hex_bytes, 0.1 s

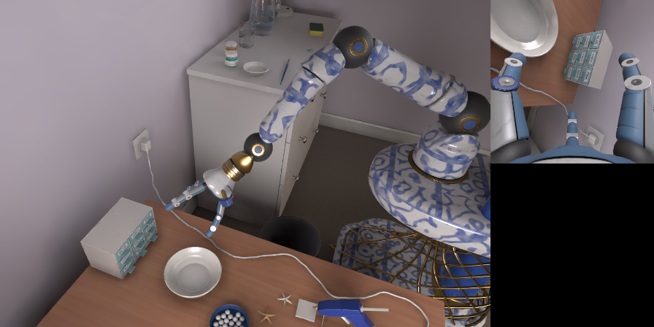R -123 693 618, -70 65 -29, -70 -56 45, 142, tips 0 -82 147, 71 41 147, -71 41 147. Camera 838, 2 65 76, 100 -4 0

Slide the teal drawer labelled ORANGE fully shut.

done
